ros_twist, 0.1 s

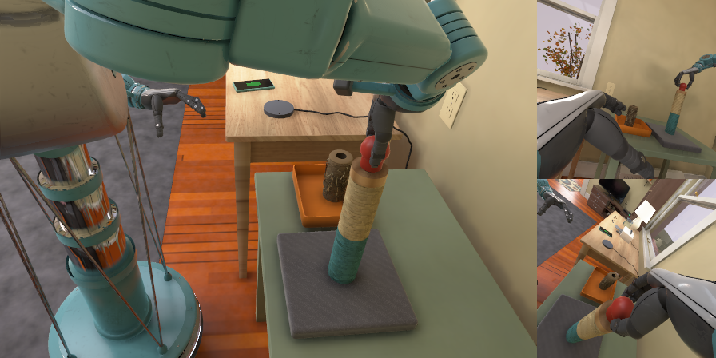R 437 -428 344, -1 0 -100, 65 76 -1, 37, tips 16 20 124, 22 72 126, 4 71 125. L 273 66 156, 5 -93 -36, -93 9 -36, 96, tips 15 12 123, 21 -106 124, 4 -106 125. Base. Camera 57 -758 674, 39 66 -64, 88 -48 4

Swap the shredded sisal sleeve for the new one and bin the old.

right_twist: {linear: {x: 0.000, y: 0.000, z: 0.000}, angular: {x: -0.02, y: -0.02, z: -0.85}}
right_gripper: {position: 0.022}
right_thumb: {thumb_x: 0.000, thumb_y: 0.000, thumb_z: 0.000}
right_index: {index_x: 0.000, index_y: 0.000, index_z: 0.000}
right_middle: {middle_x: 0.000, middle_y: 0.000, middle_z: 0.000}
left_twist: {linear: {x: 0.000, y: 0.000, z: 0.000}, angular: {x: 0.00, y: 0.00, z: 0.00}}
left_gripper: {position: 0.096}
left_thumb: {thumb_x: 0.000, thumb_y: 0.000, thumb_z: 0.000}
left_index: {index_x: 0.000, index_y: 0.000, index_z: 0.000}
left_middle: {middle_x: 0.000, middle_y: 0.000, middle_z: 0.000}
cmd_vel: {linear: {x: 0.000, y: 0.000}, angular: {z: 0.00}}
